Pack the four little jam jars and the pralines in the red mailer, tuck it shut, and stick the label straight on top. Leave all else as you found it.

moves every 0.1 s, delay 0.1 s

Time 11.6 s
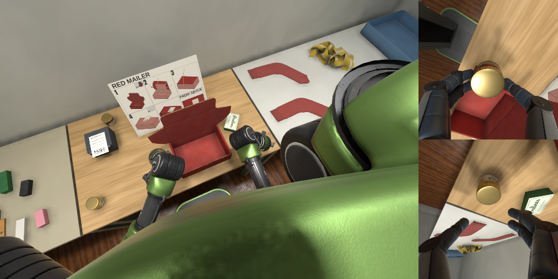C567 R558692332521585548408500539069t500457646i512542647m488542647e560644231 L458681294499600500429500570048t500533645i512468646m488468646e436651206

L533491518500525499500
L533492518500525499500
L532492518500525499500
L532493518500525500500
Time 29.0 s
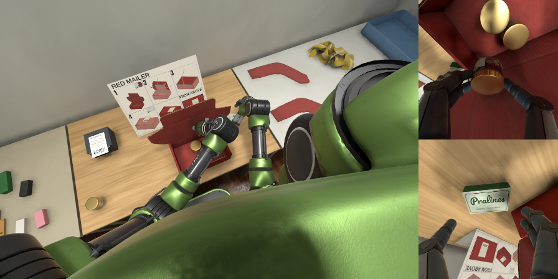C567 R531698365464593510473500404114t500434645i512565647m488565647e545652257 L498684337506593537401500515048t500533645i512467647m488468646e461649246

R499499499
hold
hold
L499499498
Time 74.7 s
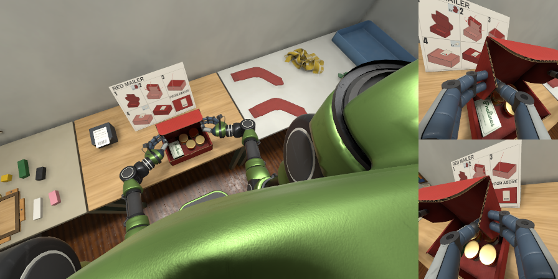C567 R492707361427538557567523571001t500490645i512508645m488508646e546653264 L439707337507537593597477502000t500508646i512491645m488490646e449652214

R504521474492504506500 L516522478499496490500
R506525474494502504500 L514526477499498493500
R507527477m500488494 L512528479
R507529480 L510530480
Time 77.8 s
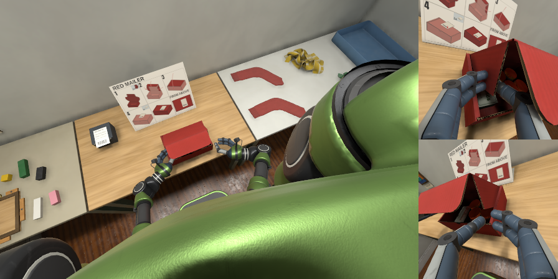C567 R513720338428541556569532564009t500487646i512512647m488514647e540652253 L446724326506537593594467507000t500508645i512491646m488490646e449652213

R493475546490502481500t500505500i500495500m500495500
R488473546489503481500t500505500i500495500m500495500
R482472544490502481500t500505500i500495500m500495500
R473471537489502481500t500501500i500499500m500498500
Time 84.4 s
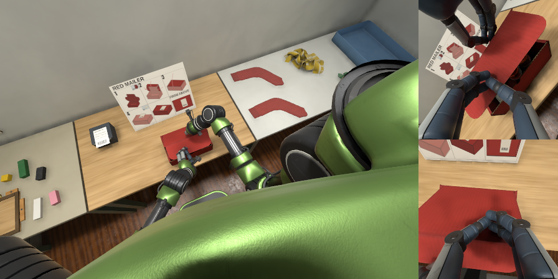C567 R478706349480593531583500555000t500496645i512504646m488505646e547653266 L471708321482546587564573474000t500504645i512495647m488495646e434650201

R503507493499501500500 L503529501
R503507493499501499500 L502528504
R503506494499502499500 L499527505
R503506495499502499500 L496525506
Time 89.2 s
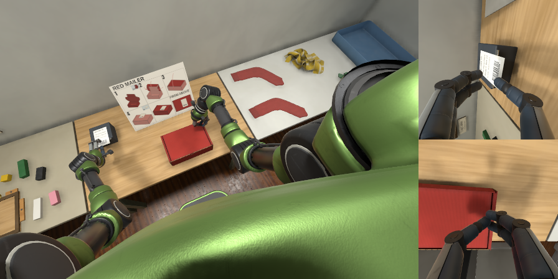C567 R489721366505600503584494554000t500496645i512504646m488505646e535648296 L351726335465550580520587455020t500519645i512482646m488482646e424648243

hold
hold
hold
hold
hold
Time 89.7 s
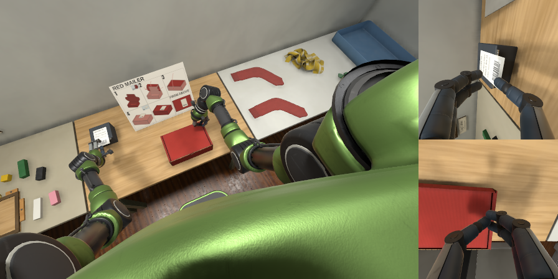C567 R489721366505600503584494554000t500496645i512504646m488505646e534648296 L350726335465550579520587455020t500519645i512482646m488482646e424648243

hold
hold
R501500499
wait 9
L501501499
L500512501
L499522503499500500500
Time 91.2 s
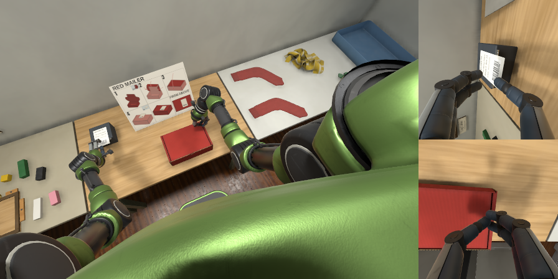C567 R489722366505600503584494554000t500496645i512504646m488505646e534648296 L351726335465550579520587455020t500519645i512482646m488482646e424648243

L498526505
L497521507
L495512512
L494504516
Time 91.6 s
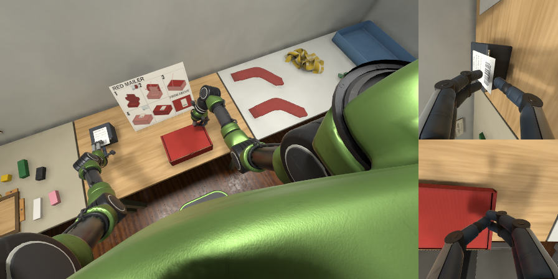C567 R489722366505600503584494554000t500496645i512504646m488505646e534648296 L350734337465550579520586454020t500519645i512482646m488482646e418645250

L495498514
L498495508
L500493501
L501492498
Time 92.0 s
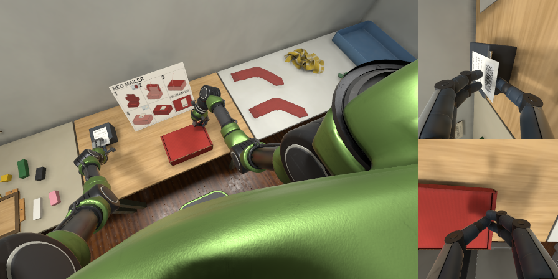C567 R489722366505600503584494554000t500496645i512504646m488505646e535648295 L348734341465550579520586454020t500519645i512482646m488482646e415643253

L501493498
hold
hold
Lt500497500i500504500m500504500
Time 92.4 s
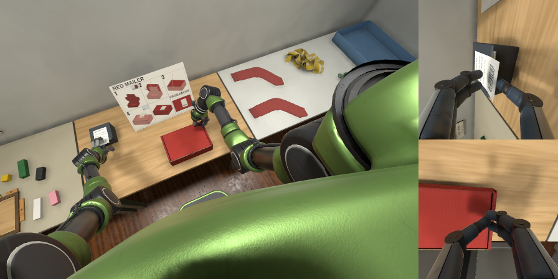C567 R489722366505600503584494554000t500496645i512504646m488505646e534648296 L348732341465550579520586454020t500519645i512482646m488482646e416644253

Lt500496500i500505500m500505500
L501499499t500496500
Lt500496500i500505500m500505500
Lt500496500i500505500m500505500
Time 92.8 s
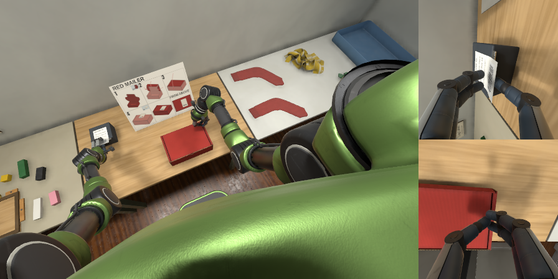C567 R489722366505600503584494554000t500496645i512504646m488505646e535648295 L348732341465550579520586454013t500515645i512486646m488486647e416643252

Lt500496500i500505500m500505500
Lt500496500i500505500m500505500
Lt500496500i500505500m500505500
Lt500496500i500505500m500505500
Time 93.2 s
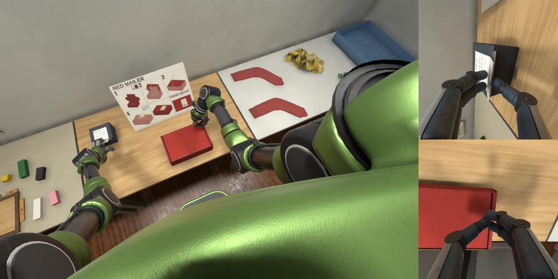C567 R489722366505600503584494554000t500496645i512504646m488505646e534648296 L348733341465550579520586454003t500511645i512491647m488491647e416644252

Lt500496500
Lt500498499i500502499m500502499
Lt500494496i500504497m500505497
Lt500490495i500507496m500508496
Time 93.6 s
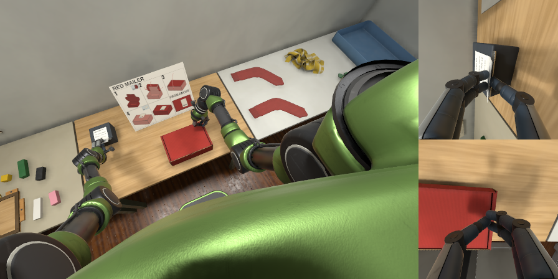C567 R489722366505600503584494554000t500496645i512504646m488505646e534648296 L348732340465550579520586454000t500509646i512494647m488494647e416644252

hold
Li500508497
hold
hold
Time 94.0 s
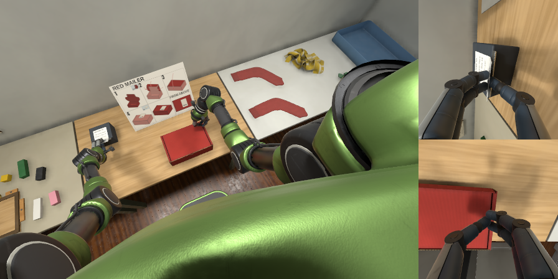C567 R489722366505600503584494554000t500496645i512504646m488505646e535648295 L348732341465550579520586454000t500507645i512494646m488494646e416644252

hold
hold
L502496497
L503493494
L504488492
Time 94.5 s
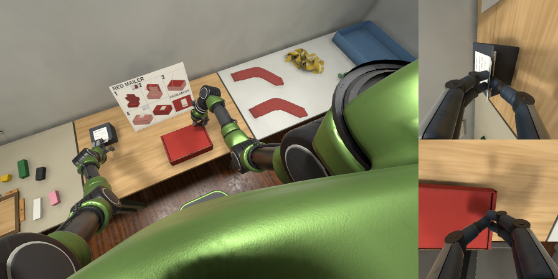C567 R489722366505600503584494554000t500496645i512504646m488505646e535648295 L348732341465550579520586454000t500508645i512494646m488494646e416644252

L505482491
L504470493
L504461494
L504455496
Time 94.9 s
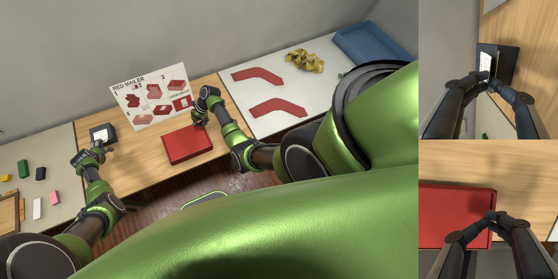C567 R489722366505600503584494554000t500496645i512504646m488505646e535648295 L349728338465551579520586454000t500507645i512494646m488494646e421646248

L508454498
L525463500502499501500
L545475501504498502500
L562489501505497502500
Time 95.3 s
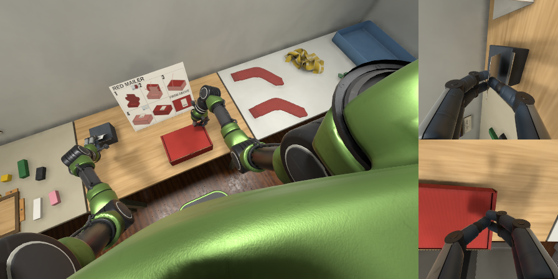C567 R489722366505600503584494554000t500496645i512504646m488505646e535648296 L351714338465550579520586454000t500507645i512494646m488494646e427649242

L569497501506497503500
L571502501506498502500
L572503501505499502500
L572502501505499502500
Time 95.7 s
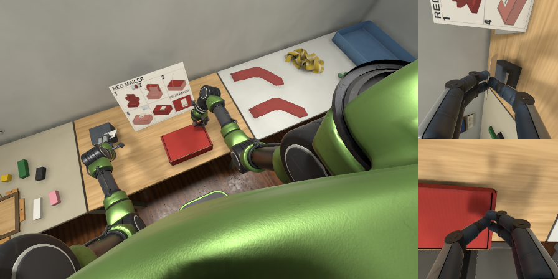C567 R489722366505600503584494554000t500496645i512504646m488505646e534648296 L371711338461545580520589459000t500507645i512494646m488494646e439652232

L571499501505500502500
L571497500505501502500
L571495500504502502500
L571494500504502502500
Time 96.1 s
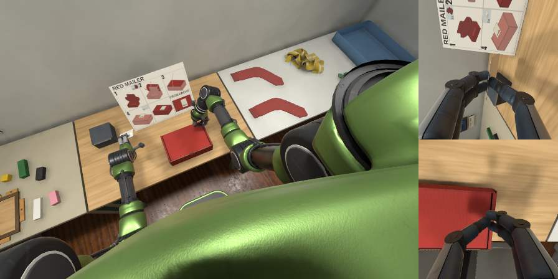C567 R489722366505600503584494554000t500496645i512504646m488505646e534648296 L394711339459540582518591464000t500507645i512494646m488494646e446653222

L571493500
L571493500503502501500
L571493500503502501500
L570495500503503501500
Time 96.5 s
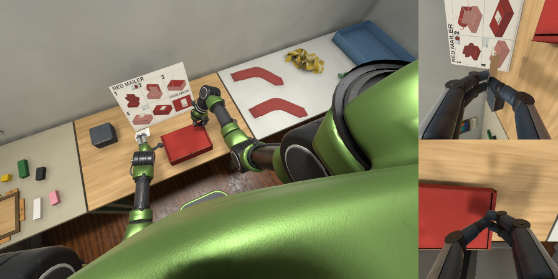C567 R489722366505600503584494554000t500496645i512504646m488505646e534648296 L417709340459537584516593467000t500507645i512494646m488494646e446653215

L571497500
L571500500502502500500
L571503501
L570507501501502500500
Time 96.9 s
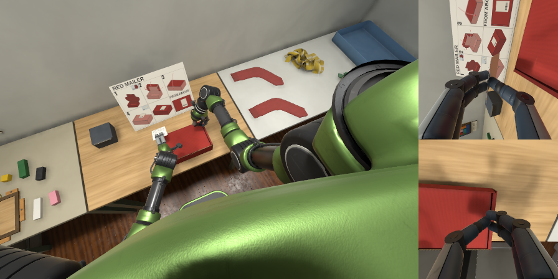C567 R489722366505600503584494554000t500496645i512504646m488505646e534648296 L440708340460534585514594469000t500507645i512494646m488494646e443653215

L570511501
L570514501501501500500
L566514501
L548510501
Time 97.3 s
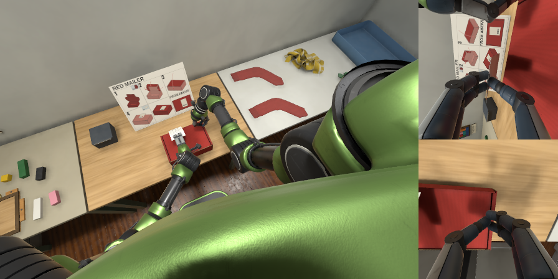C567 R489722366505600503584494554000t500496645i512504646m488505646e534648296 L466712341461533586513594470000t500507645i512494646m488494646e447653226

L526505500500501500500
hold
Lt500493497i500508496m500509496
hold
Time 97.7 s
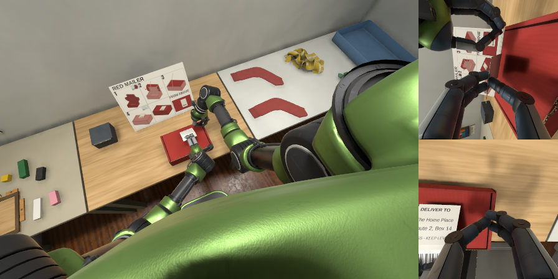C567 R488722366505600503584494554000t500496645i512504646m488505646e534648296 L474714341461532586513595470000t500507645i512494646m488494646e448653229

hold
hold
hold
hold
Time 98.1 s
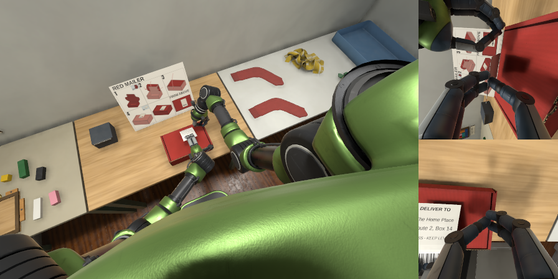C567 R489722366505600503584494554000t500496645i512504646m488505646e534648296 L475714341462533586513595470000t500507645i512495646m488495646e449653229

hold
hold
hold
hold
hold
R500499499
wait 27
L500510499497500499500
R497500498 L501520498494500498500
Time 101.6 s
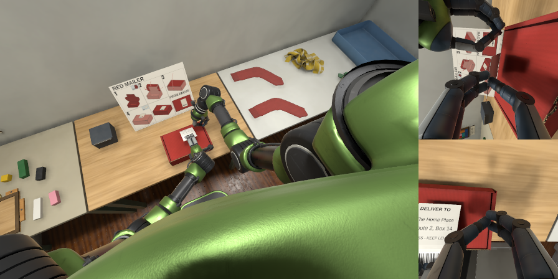C567 R489722366505600503584494554000t500496645i512504646m488505646e534648296 L475714341462533586513594470000t500507645i512495646m488495646e449653229

R480501493500500501500 L501526497489500495500
R461503487 L501524496485500493500
R449506481 L501520496482500492500
R448510479 L501516496481500492500
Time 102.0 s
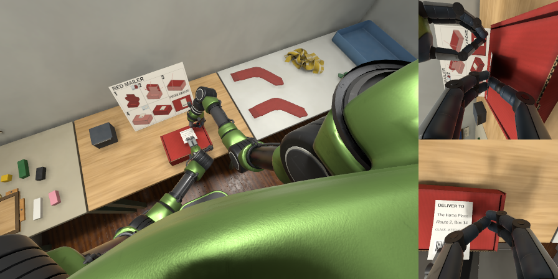C567 R481722364504600503584495554000t500496645i512504646m488505646e532648296 L475722340464545582518589459000t500507645i512495646m488495646e450653232

R458516480 L501509497486500494500
R470519485 L501504498492500496500
R483520491
R493517495 Lt500494498i500505498m500507497
